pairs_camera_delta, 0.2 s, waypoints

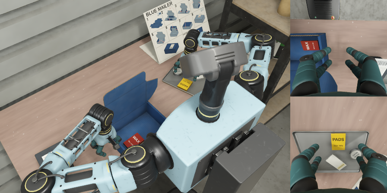R 213 -123 1506, 0 63 78, -84 -42 34, 94, tips 19 -55 131, 19 55 131, -19 56 131, -19 -55 131. L -153 203 1181, -1 63 78, -78 48 -39, 36, tips 19 26 131, 19 -26 131, -19 -26 131, -19 26 131. Base. Camera 1193, 0 -63 -78

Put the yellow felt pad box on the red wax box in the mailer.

R: position x=+0 y=+2 z=+3 grip=-2 thumb thumb_x=+0 thumb_y=+3 thumb_z=+0 index index_x=+0 index_y=-3 index_z=+0 middle middle_x=+0 middle_y=-4 middle_z=+0 ring ring_x=+0 ring_y=+3 ring_z=+0 | L: position x=+0 y=+0 z=+0 grip=-1 thumb thumb_x=+0 thumb_y=+0 thumb_z=+1 index index_x=+0 index_y=+0 index_z=+0 middle middle_x=+0 middle_y=+0 middle_z=+0 ring ring_x=+0 ring_y=+0 ring_z=+0 | base forward=+0 left=+0 turn_left=+0.0
